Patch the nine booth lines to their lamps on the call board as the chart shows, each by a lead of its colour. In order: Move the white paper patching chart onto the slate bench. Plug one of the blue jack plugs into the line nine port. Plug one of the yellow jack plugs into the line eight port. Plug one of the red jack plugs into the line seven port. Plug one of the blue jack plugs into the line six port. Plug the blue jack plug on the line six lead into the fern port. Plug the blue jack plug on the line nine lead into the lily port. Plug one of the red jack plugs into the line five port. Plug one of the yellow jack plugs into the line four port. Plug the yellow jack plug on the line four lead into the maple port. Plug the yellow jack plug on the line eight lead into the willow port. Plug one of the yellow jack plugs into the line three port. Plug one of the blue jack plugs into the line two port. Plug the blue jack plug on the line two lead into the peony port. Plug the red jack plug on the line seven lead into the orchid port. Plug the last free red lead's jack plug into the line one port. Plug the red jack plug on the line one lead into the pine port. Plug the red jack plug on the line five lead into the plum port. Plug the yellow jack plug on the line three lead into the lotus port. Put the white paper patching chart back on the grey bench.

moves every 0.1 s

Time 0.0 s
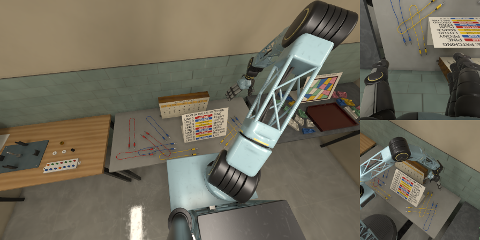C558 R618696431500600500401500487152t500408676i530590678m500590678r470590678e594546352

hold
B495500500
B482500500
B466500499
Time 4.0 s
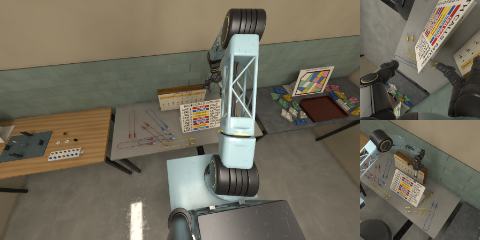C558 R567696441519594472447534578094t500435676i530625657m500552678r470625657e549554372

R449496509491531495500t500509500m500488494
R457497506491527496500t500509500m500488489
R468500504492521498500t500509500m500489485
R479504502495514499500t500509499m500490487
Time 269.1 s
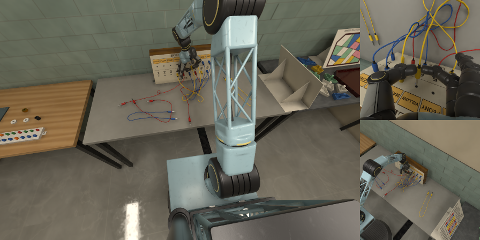C558 R520653457528595513408531476007t500482657i530594676m500512660r470594676e528531351

R499500505
R500500505
R500501505
R499501505
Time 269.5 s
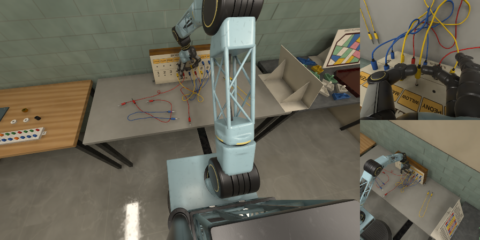C558 R519653459528595513408531476007t500482657i530594676m500512660r470594676e528532352

R499501504
R499501504
R500501504
R499500505
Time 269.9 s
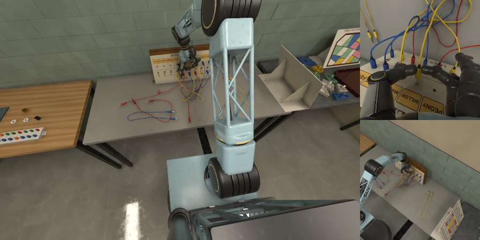C558 R519654461529595513408531476007t500482657i530594676m500512660r470594676e528533354

R499499506
R499499506
R499500506
R499500507
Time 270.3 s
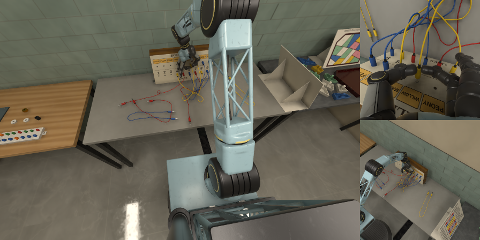C558 R519653463529595513408531476007t500482657i530594676m500512660r470594676e528535355

R499500506
hold
hold
Rt500507497m500489494
R501500500501499501500t500501500m500498500
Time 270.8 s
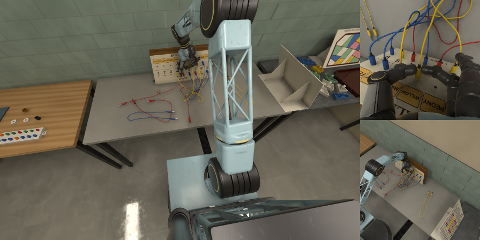C558 R518653463529595513408531476007t500482657i530594676m500512660r470594676e528535356

R502501499503497501500t500499500m500500501
R502502498504495502500m500500499
R502504496505495502500t500499499m500500499
R503504496505495502500t500499499m500501499
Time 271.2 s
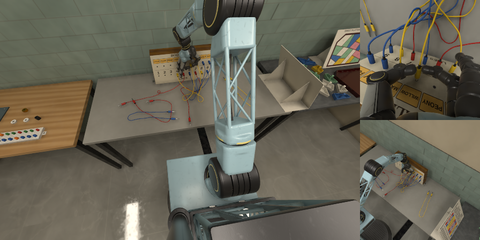C558 R519654463526595520409530473011t500480657i530594676m500514660r470594676e529532352

R502503496t500495500i500504498m500505500r500504498
Ri500515492m500507500r500515493
Ri500520489m500506500r500522488
Rt500500501i500520488m500502500r500520488
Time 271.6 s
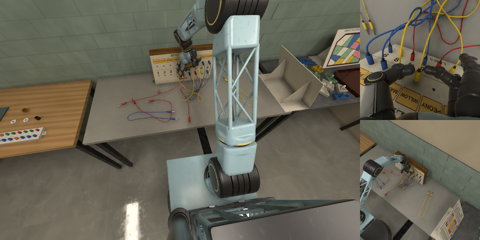C558 R519655462524594523409530471020t500476657i530606670m500520660r470607670e530530351

Rt500504501i500519486m500498500r500518487
R500500501t500507501m500495500
Rm500495500r500507494
Rt500505500m500495500
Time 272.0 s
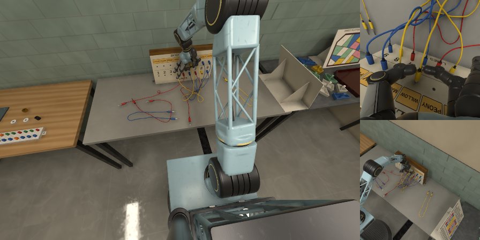C558 R519655462524594523409530471013t500481658i530624658m500516660r470624657e530530351

Rt500499500m500495500
Rm500498500
Rt500504497i500497503m500492496r500501499
Rt500510494i500493506m500485490r500498501
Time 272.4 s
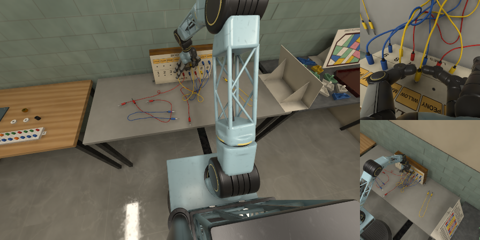C558 R519655462524594523409530471010t500480658i530625657m500513660r470621660e530530351

Rt500515491m500479485r500494504
Rt500512493i500492506m500482488r500492506
Rt500509496i500492506m500487493r500493505
R500499501t500506498i500492506m500492497r500496503
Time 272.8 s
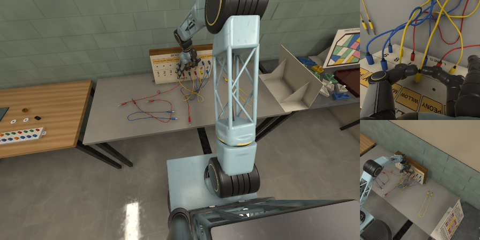C558 R519655462524594523409530471005t500483657i530615664m500511658r470609670e530530351

R500499502i500492505m500490496
R499500504t500507497i500492505
R499500506t500509496i500492505m500486493
R498500508t500510495i500492505m500484491
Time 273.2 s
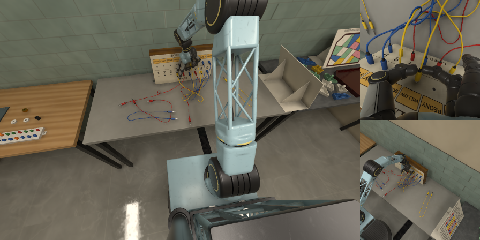C558 R519655463524594523409530471006t500483657i530606671m500512659r470607671e530531352

R498500510t500512494i500492505m500482490
R498500511t500513493i500493503m500480488
R497499512t500514492i500496502m500478486
R497500511500500500500i500498501
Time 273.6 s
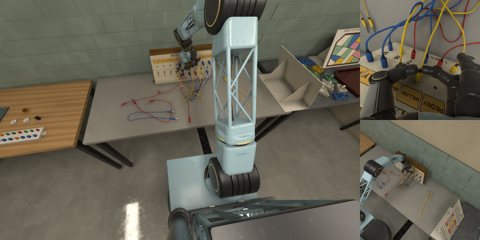C558 R519655465524594523409530471005t500484657i530597675m500512659r470607671e530532353

R498499509i500497501
R497499510i500497501m500478487
R497500512501501500500
R497499514
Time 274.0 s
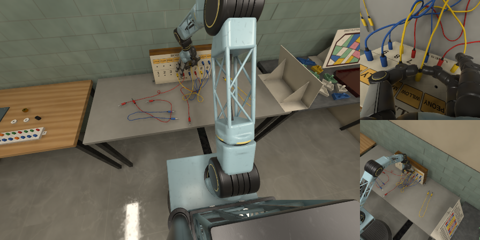C558 R519655466524594523409530471005t500484657i530594676m500512659r470607671e529533354

R497499516
R500502502500500500500
hold
hold
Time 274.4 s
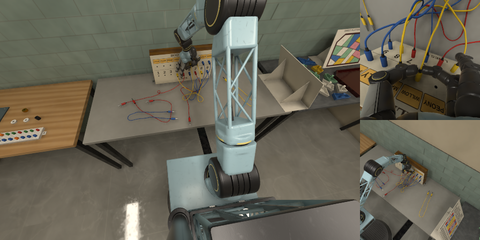C558 R519655466524594525409531471005t500484656i530594676m500512659r470607671e530532353

hold
hold
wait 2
R499501503t500513493
R499501502t500510495i500505498m500483490r500503498
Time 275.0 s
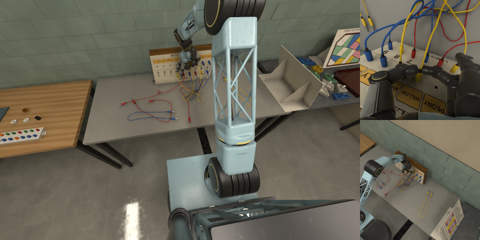C558 R519655466524594524409530471005t500484656i530594676m500512659r470607671e530532353

Rt500501499i500516491m500496497r500505496
R499501501t500492501i500522487m500508501r500514489
Rt500490501i500516490m500512501r500512491
R500500501t500490501i500515489m500513502
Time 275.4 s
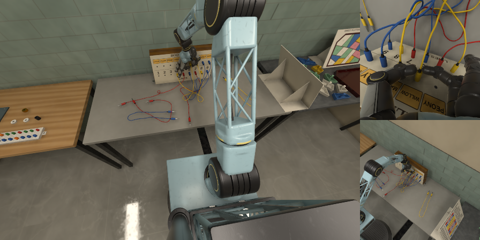C558 R519655466524594524409530471015t500479657i530613666m500517659r470615665e530532353

R501493497499500500500t500492501i500511491m500508501
R504485492499498500500t500494501i500509493m500502500r500506495
R514479487499494502500t500499501
R527479486498490503500t500501500m500499500
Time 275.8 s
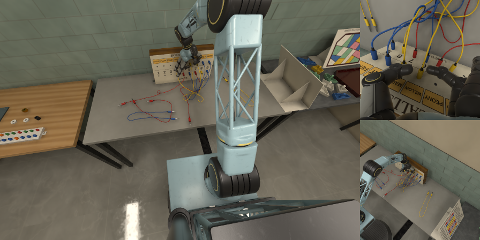C558 R521650463522594524410530467030t500472658i530625657m500524660r470623659e533529349

R542484489497487503500t500502500r500502498e531483482
R549492492497485504500t500502500e535488486
R553498494496485504500
R557500495496487504500r500503497
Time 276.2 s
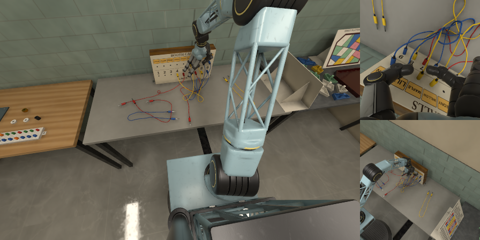C558 R539646459513596524418524448027t500474658i530625657m500524660r470623659e547523343

R559503496496488503500r500503497
R561507497497489503500
R564510498497490503500
R565514500496491503500
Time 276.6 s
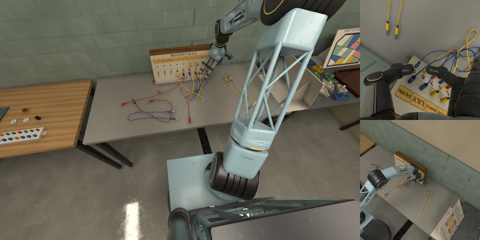C558 R565648457506598520427518434027t500474658i530625657m500524660r470622659e564525342

R564517503496493503500
R562522506496494503500
R560526507497496502500
R557531509497497502500
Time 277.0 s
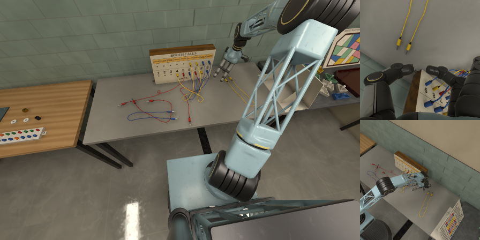C558 R590657459500599515433511427027t500474658i530625657m500524660r470622659e581534347

R550534511496498502500
R540536513496501502500
R525535514496505502500
R506530513496510502500
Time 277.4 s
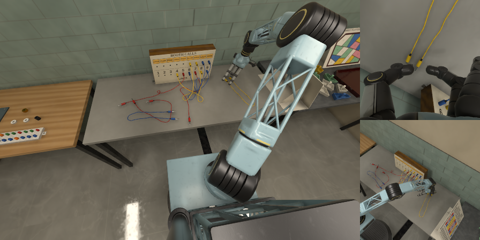C558 R607671463496600508432504427027t500474658i530625657m500524660r470622659e593550357

R490525512496514502500
R475522511496516502500
R471520509497515502500
R480518505498510501500
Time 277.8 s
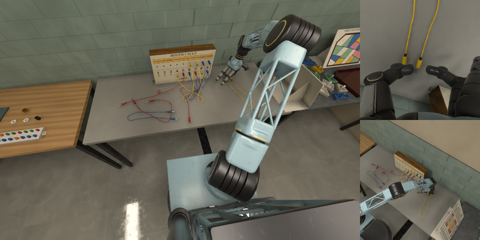C558 R600681468494600503418497443027t500474658i530625657m500524660r470622659e589558365

R491514501499505500500
R497508500
hold
hold
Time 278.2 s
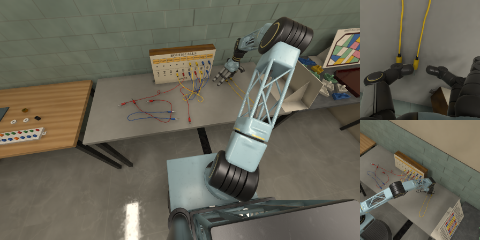C558 R597685469494600503415496447027t500474658i530625657m500524660r470622659e587560367

hold
R500505500501499501500
R500511499502499501500
R500516499
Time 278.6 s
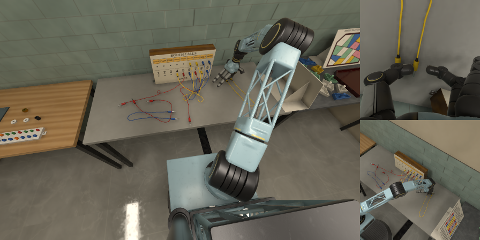C558 R597688468493600504416497446027t500474658i530625657m500524660r470622659e588561367

R499516499
R495513497
R492507495
R493504497
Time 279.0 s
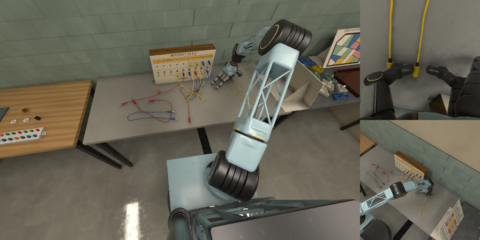C558 R595693467493600504416497446027t500474658i530625657m500524660r470622659e588562368

R497505499500499500500
R500506500
R500504500
hold
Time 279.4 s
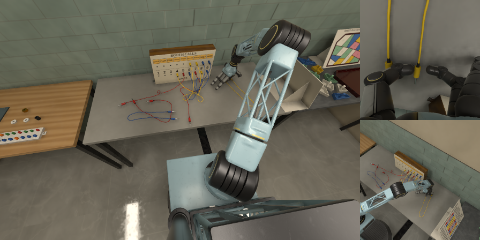C558 R595694468493600505416497446026t500475657i530625657m500524660r470622659e588563368

hold
R499502496t500502501m500497500r500502498
R500501494t500504501m500495500
R500502495
R500503498t500503501m500495500r500503497
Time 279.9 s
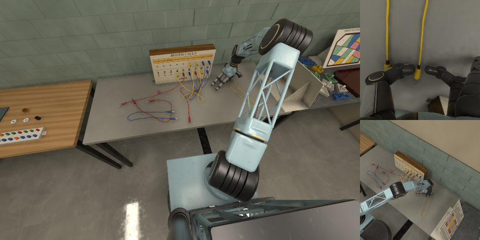C558 R595694466493600505416497445019t500478657i530625657m500520660r470621660e588561368

Rt500503501m500495500
Rm500495500
Rt500503500m500495500
Rt500503500m500495500
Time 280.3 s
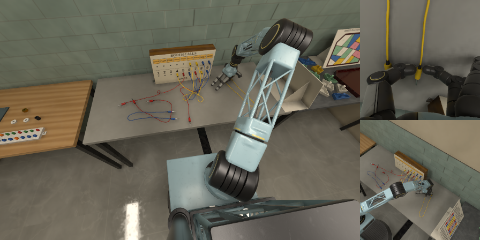C558 R595694466493600505416497445012t500480657i530625657m500515660r470621661e588561368

Rt500500499m500497498
Rt500505497i500495504m500490494r500501499
R500500500t500509495i500493506m500483490r500497503
R500497500t500511495i500493506m500482489r500493505
